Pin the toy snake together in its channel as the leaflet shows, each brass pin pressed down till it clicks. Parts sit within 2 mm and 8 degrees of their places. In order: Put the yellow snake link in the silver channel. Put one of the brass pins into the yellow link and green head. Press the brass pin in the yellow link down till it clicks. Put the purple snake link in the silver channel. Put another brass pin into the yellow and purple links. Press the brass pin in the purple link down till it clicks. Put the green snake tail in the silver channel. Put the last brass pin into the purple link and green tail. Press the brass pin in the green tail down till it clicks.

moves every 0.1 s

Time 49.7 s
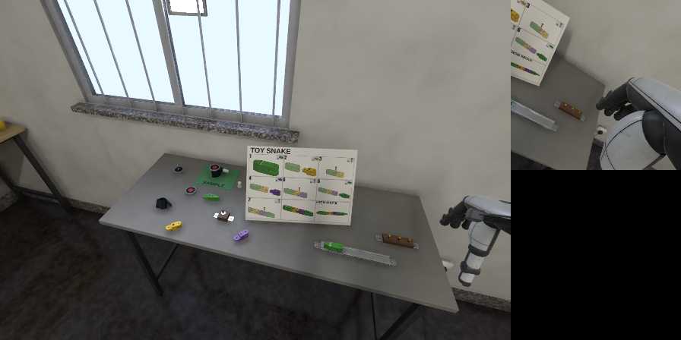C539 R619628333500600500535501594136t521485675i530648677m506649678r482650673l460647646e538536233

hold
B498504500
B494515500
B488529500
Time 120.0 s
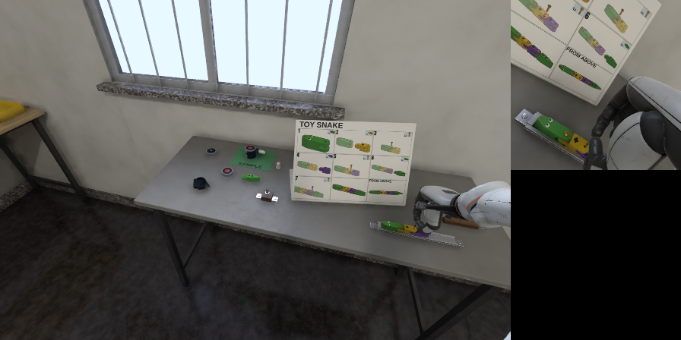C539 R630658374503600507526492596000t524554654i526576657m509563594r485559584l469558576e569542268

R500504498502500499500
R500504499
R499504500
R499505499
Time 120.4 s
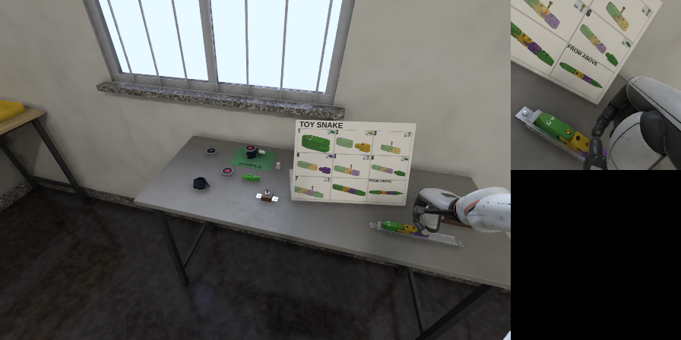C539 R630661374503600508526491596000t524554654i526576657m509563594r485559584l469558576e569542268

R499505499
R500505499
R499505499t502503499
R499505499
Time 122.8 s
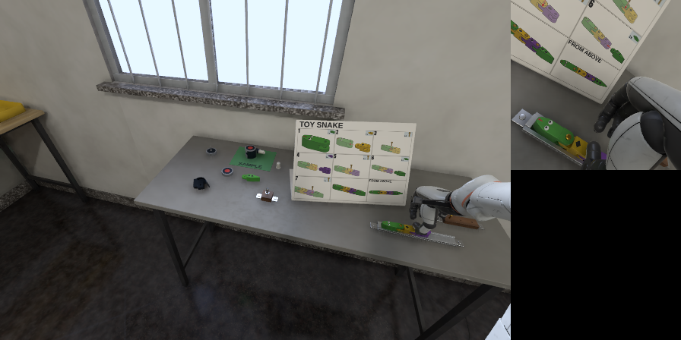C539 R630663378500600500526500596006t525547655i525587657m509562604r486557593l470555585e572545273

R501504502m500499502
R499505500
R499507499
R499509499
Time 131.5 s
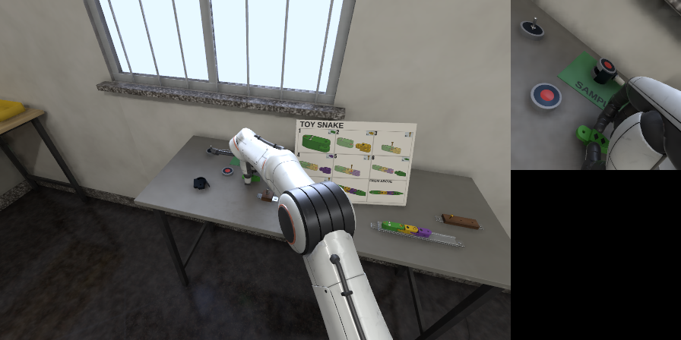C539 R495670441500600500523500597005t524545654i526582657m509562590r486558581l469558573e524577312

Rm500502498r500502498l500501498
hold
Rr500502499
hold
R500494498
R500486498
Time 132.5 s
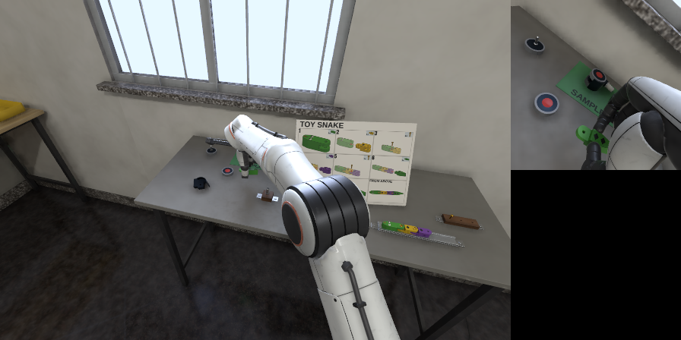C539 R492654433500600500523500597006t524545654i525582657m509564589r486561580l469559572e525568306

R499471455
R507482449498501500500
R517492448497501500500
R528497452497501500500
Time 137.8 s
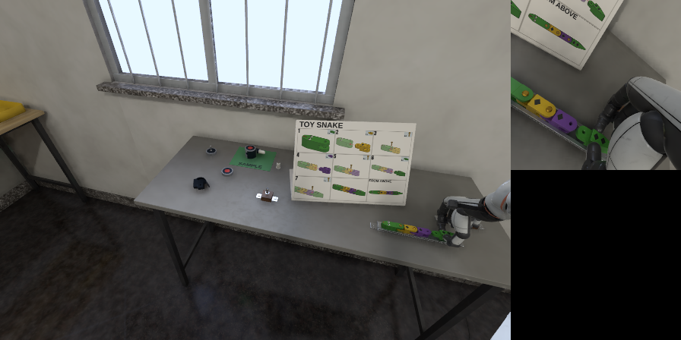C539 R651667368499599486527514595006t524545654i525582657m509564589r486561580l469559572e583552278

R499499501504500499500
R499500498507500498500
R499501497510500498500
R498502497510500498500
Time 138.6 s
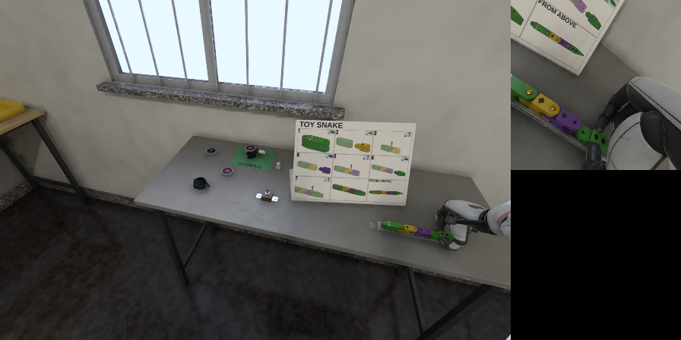C539 R650668369503600502528497596006t524545654i525582657m509564589r486561580l469559572e581549273

R494500501
R494499501
R493499501
R493500500
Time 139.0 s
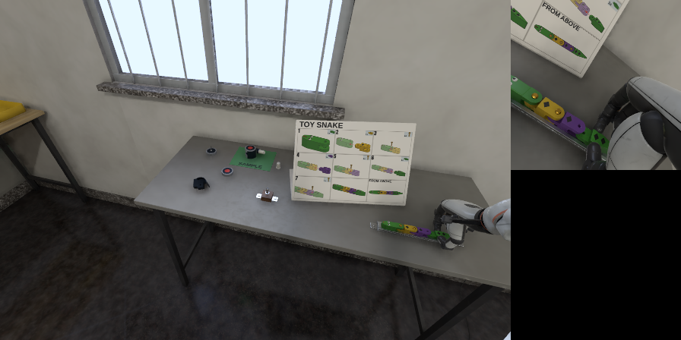C539 R647668369502600502528497596006t524545654i526582657m509564589r486561580l469559572e580548273

R495499500
R495499501
R494500501
R495499500
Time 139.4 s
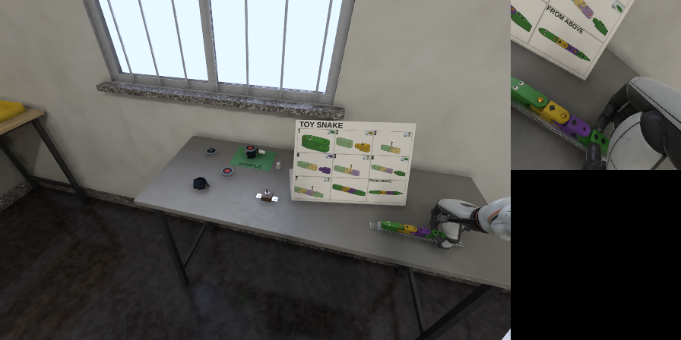C539 R645668370502600502528497596006t524545654i525582657m509564589r486561580l469559572e579548273

hold
hold
hold
hold
hold
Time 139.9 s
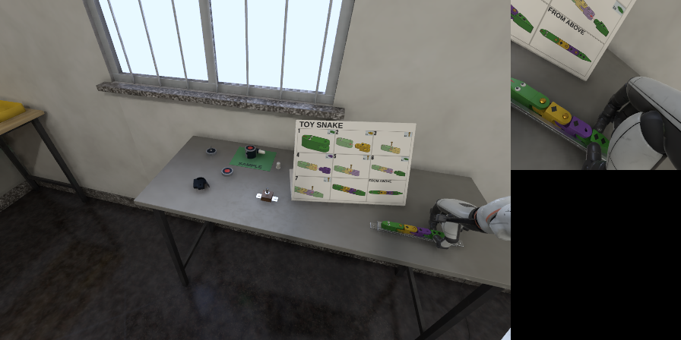C539 R645668370502600502528497596006t524545654i525582657m509564589r486561580l469559572e579548273

R500500499
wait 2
Rt501506498i501493497
Rt500503499i500497498
Rt500499500i500501500
hold
Rt500498500i500501500
Rt500498500i500502500
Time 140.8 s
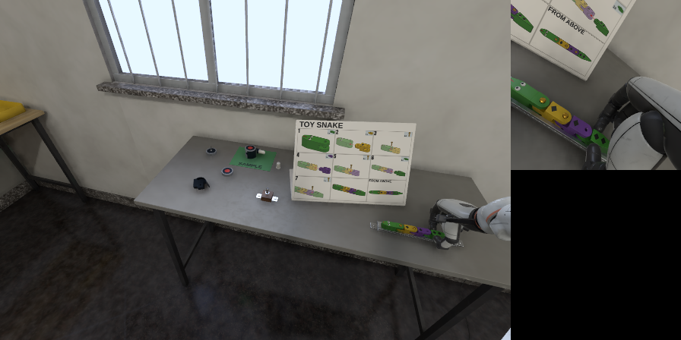C539 R645669370502600502528497596009t523543654i525584657m509564589r486561580l469559572e579548273

Rt500495500i499505500m500500501r500500501l500500501
Rt500494500i499510499m500499507r500498506l500499502
Rt500497500i499507499m500497510r500498505l501497508
Rt501501500m500498511r500498509l501498505
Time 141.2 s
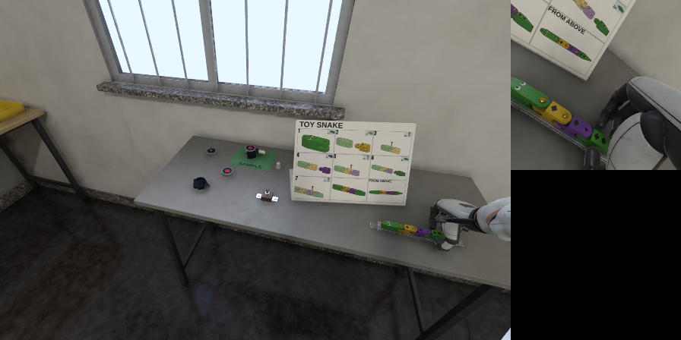C539 R645669370502600502528497596018t523538654i524593656m509561598r486559585l469557577e579548273

Rm500500508l502497505
R500493499m500501505r500499507l501498504
R500485499t500503500i500499500m500501503l500500506
R506475504500500499500t500505500i500495500l500501504
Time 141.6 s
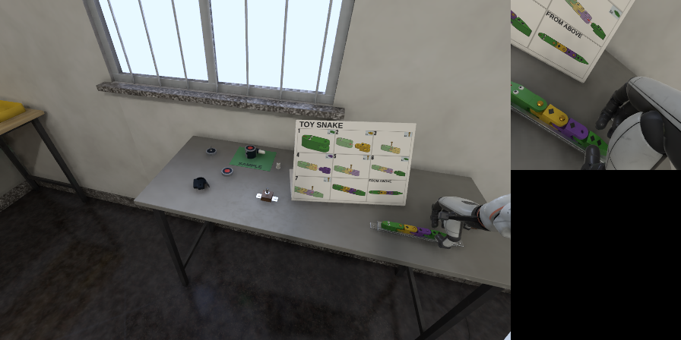C539 R645665370503600502528497596014t524542654i524593656m509562605r486557593l470555584e578547272

R514471510499500499500t500504500
R527476517498500498500i500495500
R537487523498500498500t500502500i500497500
R539497525
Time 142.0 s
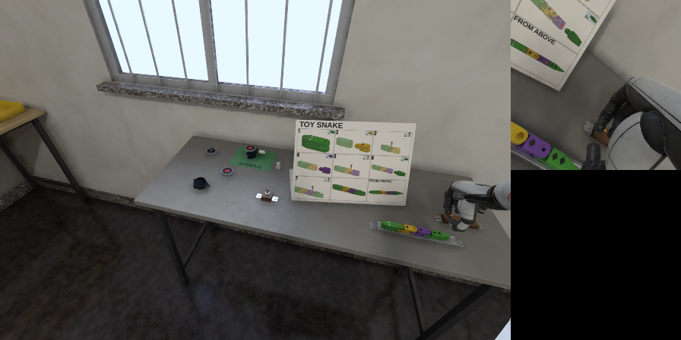C539 R658657378505600499527499596008t524545654i525588656m509562605r486557594l470556585e582550276

R536502523499499499500t500499500
R525507516500499498500t500501499i500496499m500500499r500500498l500500498
R515510509500500498500t500499500i500499500m500500501r500499500l501500500
R506508504t500502499i500498499m499500500r500500499l500500499
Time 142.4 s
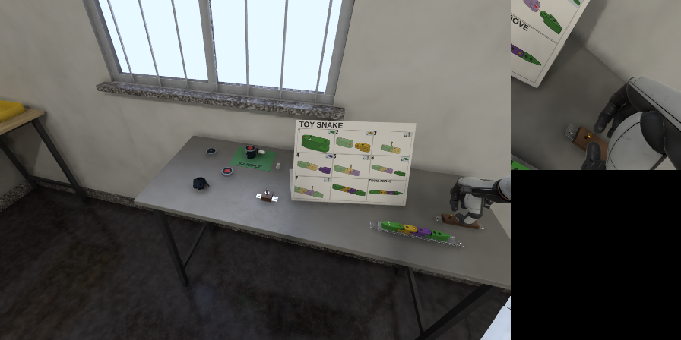C539 R668661384505600497527501596007t524546654i525586656m509562605r486557593l470556584e591560284

Rt500501501i500501501m500500501r500500501l500500501
R499499499
R499499499501500499500
hold
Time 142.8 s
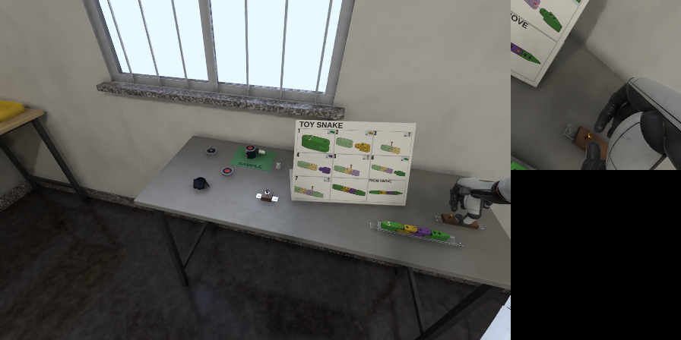C539 R668661385506600498527500596006t525547655i525587657m509562605r486557593l469556585e591560284

hold
R500500501
R501502504
R501506506
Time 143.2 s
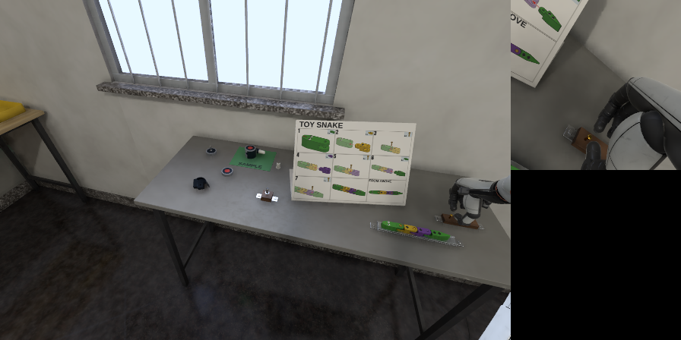C539 R668662386506600498527500596006t525547655i525587657m509562605r486557593l469556585e591561285

R501508507
R501508505
R500506501
R499503499501500500500
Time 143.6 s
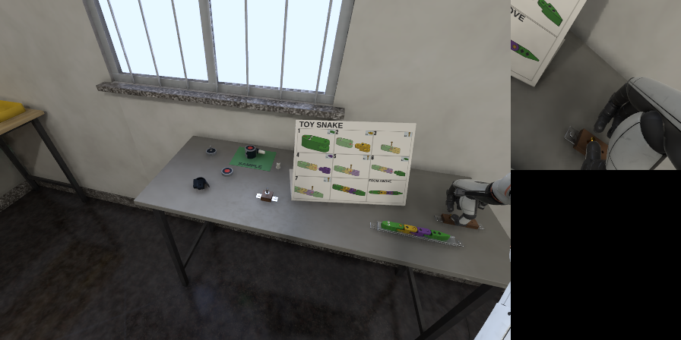C539 R669665388506600498527500596006t525547655i525587657m509562605r486557594l469556585e593563287

hold
hold
Rt500502500i500498500
Rt500505500i501494500
hold
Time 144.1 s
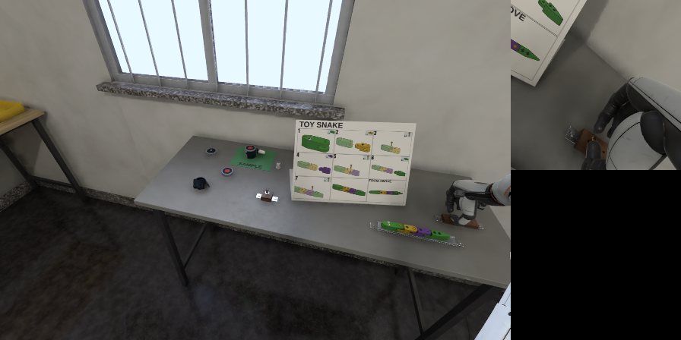C539 R669666388506600499527500596003t525549655i526584657m509562605r486557594l469556585e593563287

Rt500504500i501494500
Rt500503500i500494500
Rt500503500i500494500
Rt500504500
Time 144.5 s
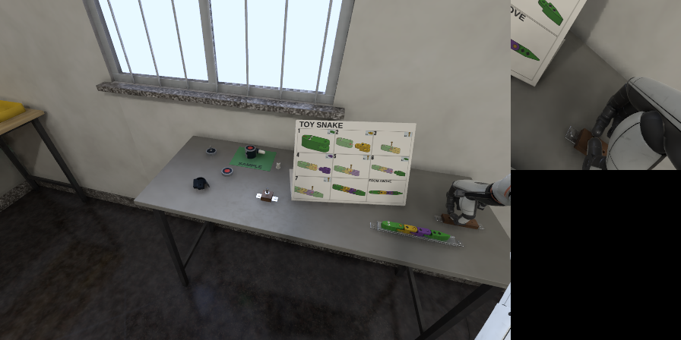C539 R669666388506600499527500596000t525553655i526577658m509562605r486557594l469556585e593563287

Rt500500499i500498498
Rt501502498i501497497m500500497r500500497l501500497
Rm500499495r500500496l501501496
Rt500504499i500497499r500500496
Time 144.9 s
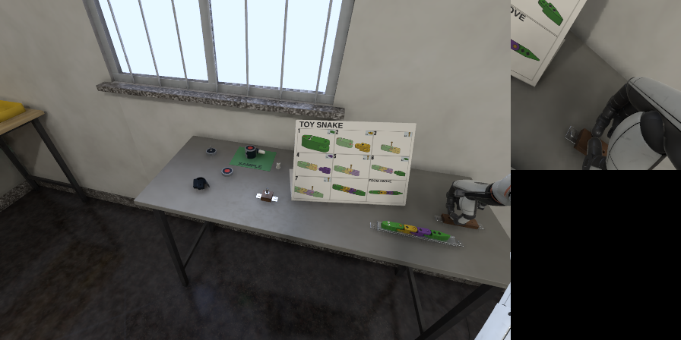C539 R669666388506600499527500596000t525553654i527576656m509562602r486557591l470556582e593563287

Rt500503499i500497499m500500495r500500496l501501496
Rm500500496r500500496l500501497
Rm500500496r500501496l500501497
R500495500m500501497l500501498
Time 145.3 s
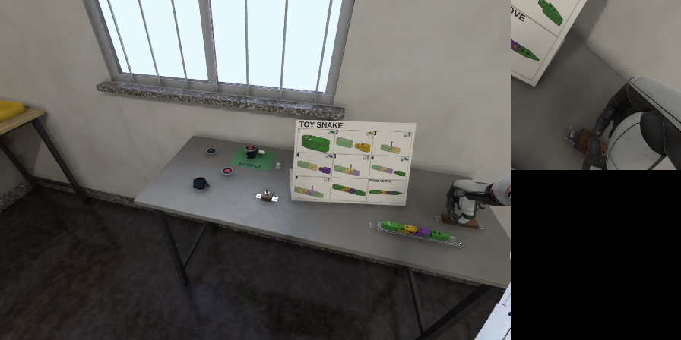C539 R669666388506600499527500596000t525553655i526576657m510561597r486557586l470557578e593563287

R500490500r499502498
R499484499
R499482499
R499482499
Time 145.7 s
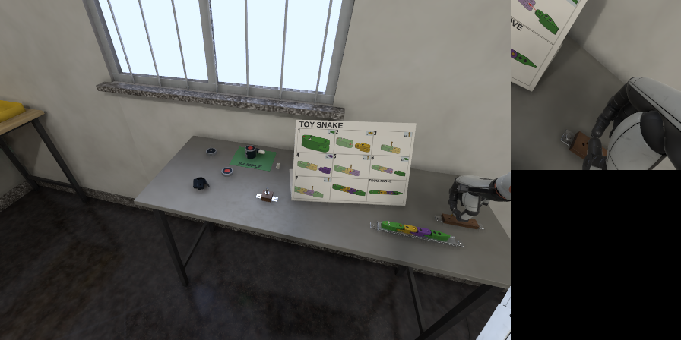C539 R669660388506600499527499596000t525553655i526576657m510562595r486559584l469558576e592562286

R499485499
R495488497
R490489494500500501500
R479491489500500502500
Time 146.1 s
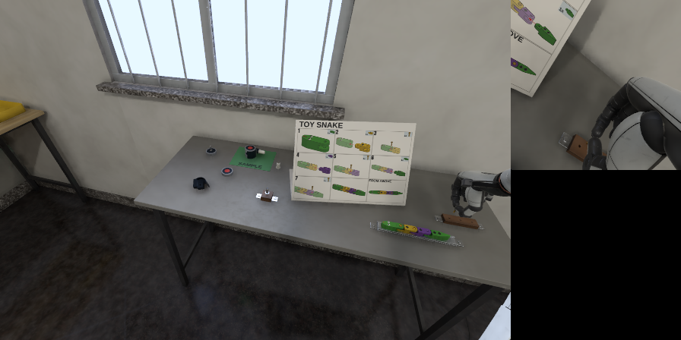C539 R667655387506600499527499596000t525553655i526576657m510562595r486559584l469558576e589559283

R469496483500500502500
R461499478500500502500
R458500476500500503500
R460500478500500503500
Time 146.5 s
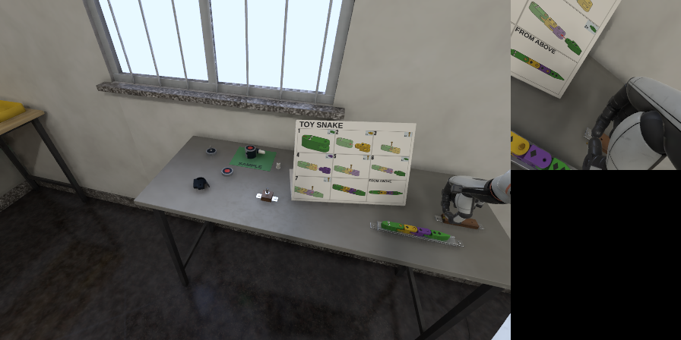C539 R651654378503600500527499596000t525553655i526576657m510562595r486559584l469558576e580549275

R464501481
R474505486499499503500
R484509491
R492508495
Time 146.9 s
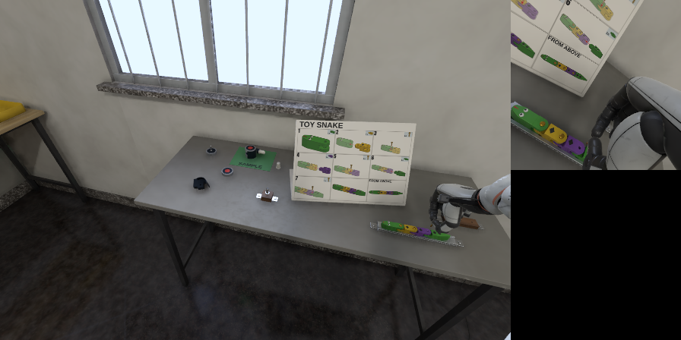C539 R640656372501600500527500596000t525553655i526576657m510562595r486559584l469558576e574544270

hold
hold
hold
R500501498
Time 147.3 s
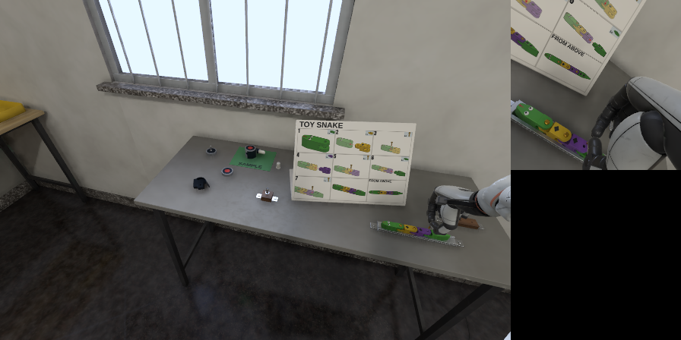C539 R639657372500600499526501596000t525553655i526576657m510562595r486559584l469558576e574544270

R501503498501500499500
R501505498
R500504499
R499504499
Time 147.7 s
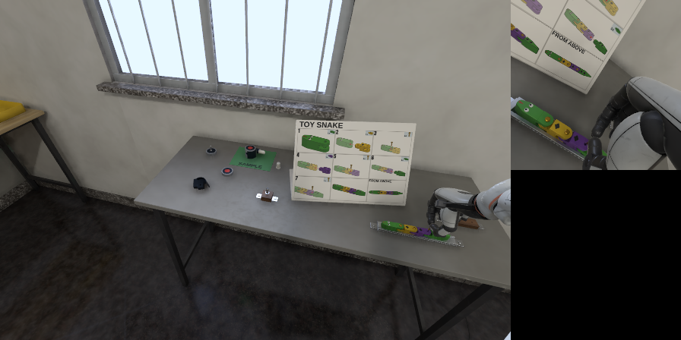C539 R639659371501600500526500596000t525553655i526576657m510562595r486559584l469558576e574545271

R499504499
R499505499
R499504499
R499505499
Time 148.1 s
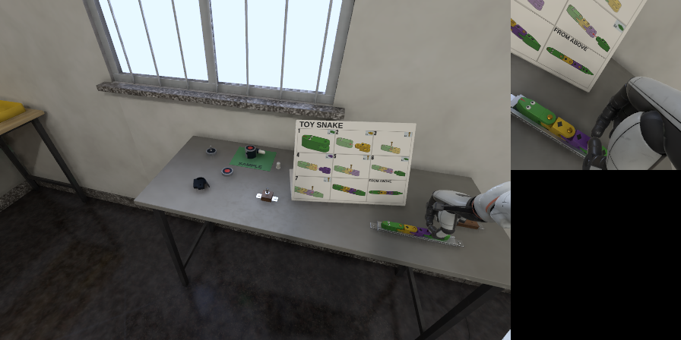C539 R639661371501600500526500596000t525553655i526576657m510562595r486559584l469558576e575545271

R499505499
R499505499
R500504499
R500503499
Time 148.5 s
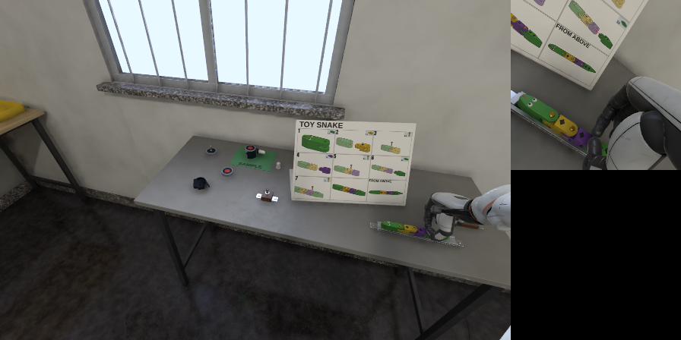C539 R639664371501600500526500596000t525553655i526576657m510562595r486559584l469558576e575546272

hold
hold
hold
Rt500502499i500499500
Rt500500499i500499500
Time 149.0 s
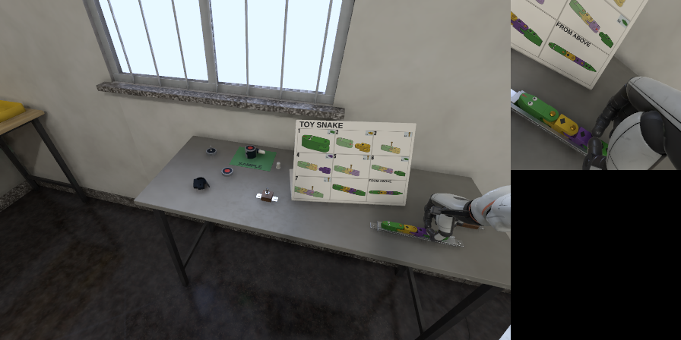C539 R639664371501600500526500596000t525553655i526576657m510562595r486559584l469558576e576546272

Rt500499500i500501500
Rt500498500i500502500
Rt500497500i499503500
Rt500496500i499505500m500500501r500500501l500500501
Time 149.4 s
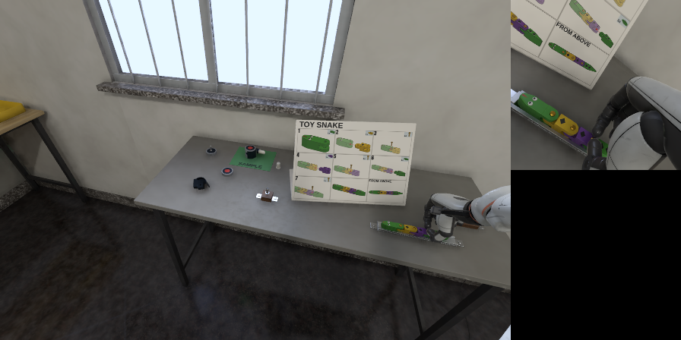C539 R639664371501600500526500596000t525551655i526578657m510562595r486559584l469558576e576546272

Rt500494500i499509500m500500503r500499503l501498503
Rt500497500i499507500m499502505l501498505
Rt500499500m499502505r500500503l501498505
Rm500500503r500500503
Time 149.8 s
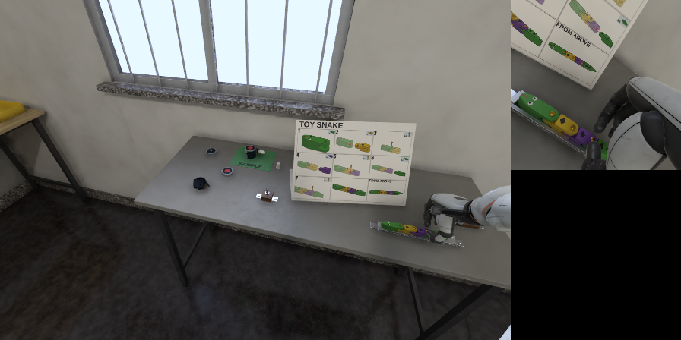C539 R639664371501600500526500596007t525547655i525586657m509564600r486558588l470556582e576546272

R499497500m500500503r500500503l500500503
R500494501m500500503r500500503
R501493504m500500503r500500503
R502495509l501500501
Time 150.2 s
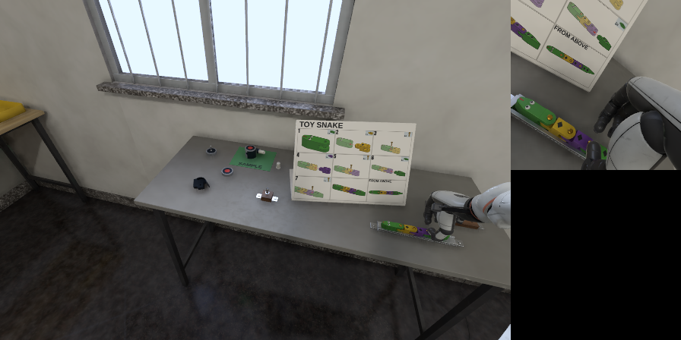C539 R639662373501600500526500596006t524547655i525586657m509563604r486558592l469556584e575546272

R502499510m500499502r500499502
R502501507
R501503504
R500505501
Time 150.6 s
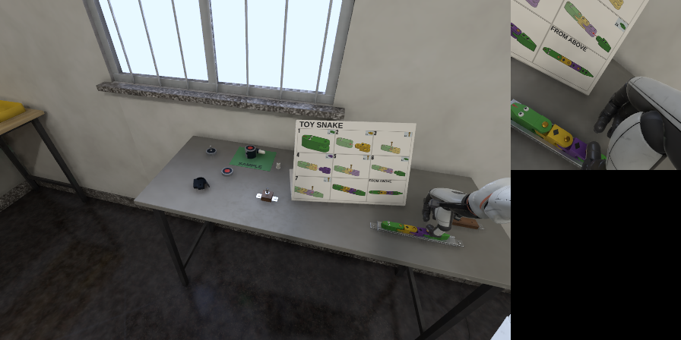C539 R640664376501600500526500596006t524547655i525586657m509562605r486557594l470556585e577547275

R500507500
R500508499
R499510499
hold
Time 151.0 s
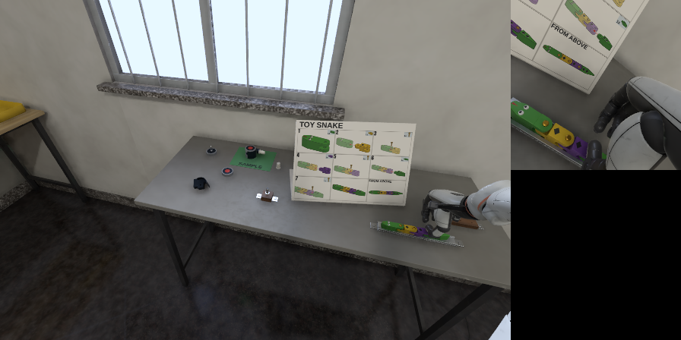C539 R641665376501600500526500596004t524549652i525586657m509562605r486557594l470556585e578548276

Rt500498503
hold
Rt500497504
R499506499t499497505
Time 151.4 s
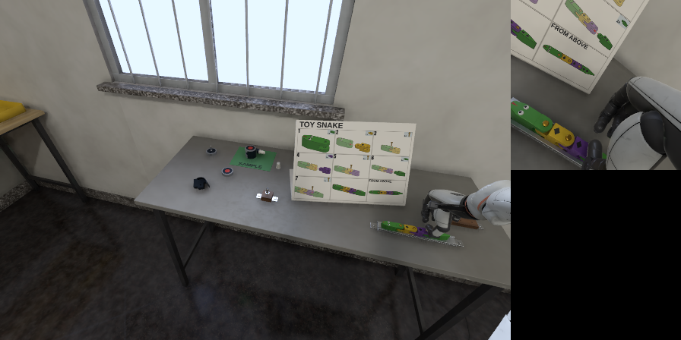C539 R641665376501600500527500596003t525549652i525586657m509562605r486557594l470556585e578548276

R499499498t499496505
R499490497t500493505i500502499
R501480494t500486504i499507500
R502472489t500488501i499509500
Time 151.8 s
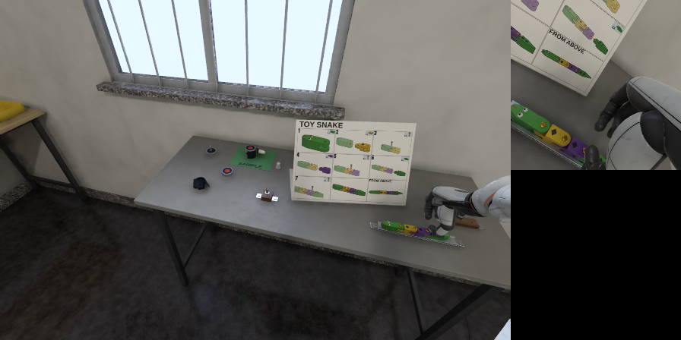C539 R641659374501600500526499596016t524539658i524591657m509562605r486557594l470556585e576546273

R505469479t500494499
R508471471500500501500t500500497
R508474470
R507479474499500501500
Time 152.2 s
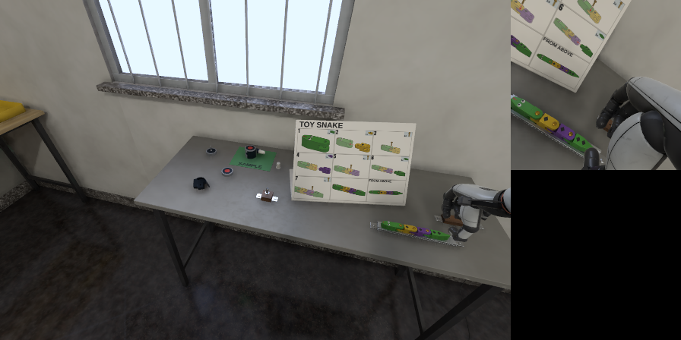C539 R644648363500600501527499596021t524537655i524596657m509562605r486557594l470556585e572542265

R505485481
R503489487
R502494493
hold
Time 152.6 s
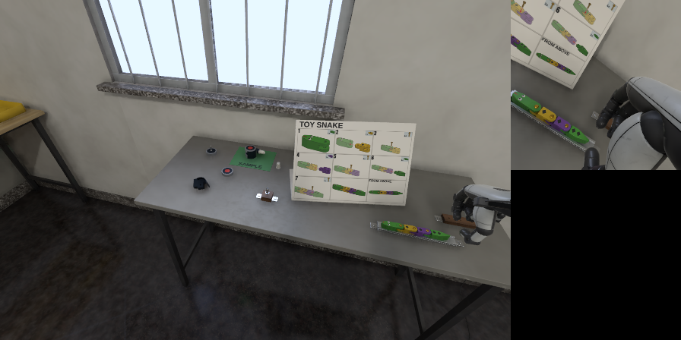C539 R645644359500600501527499596021t524537655i524596657m509562605r486557594l470556585e570540261

R500500499
hold
hold
hold
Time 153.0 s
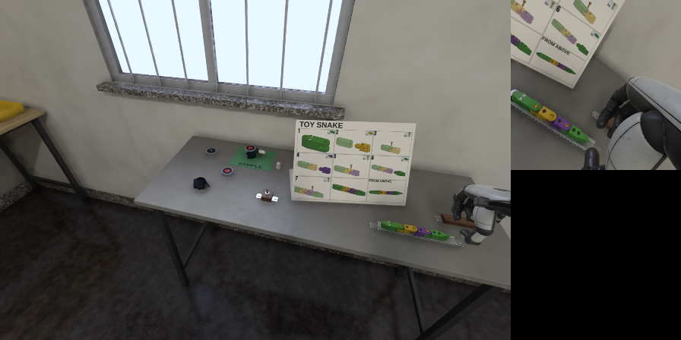C539 R645644359500600500527500596021t524537655i524596657m509562605r486557594l470556585e570541261

hold
hold
hold
hold
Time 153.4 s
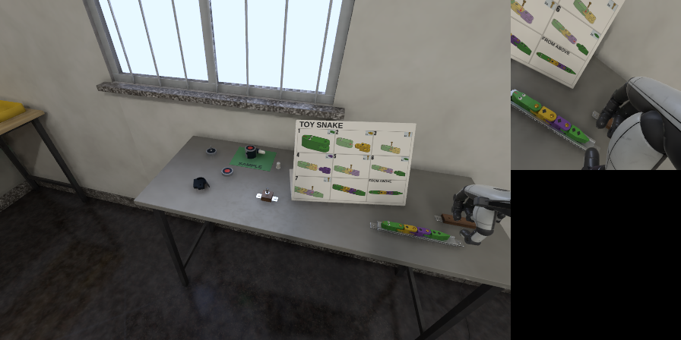C539 R645644359500600500527500596021t524537655i524596657m509562605r486557594l470556585e570541261

done
